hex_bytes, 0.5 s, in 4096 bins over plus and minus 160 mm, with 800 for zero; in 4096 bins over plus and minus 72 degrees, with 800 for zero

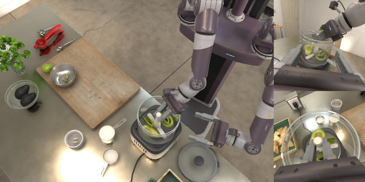R 89 943 405, -60 72 -34, -48 1 87, 21. L 229 926 354, -93 7 36, 36 1 93, 94. Base. Camera 1189, 0 87 49, 100 1 0

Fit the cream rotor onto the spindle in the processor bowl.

7F27F88027FB8237FD9856F57AE7678AF7697AD040800800800
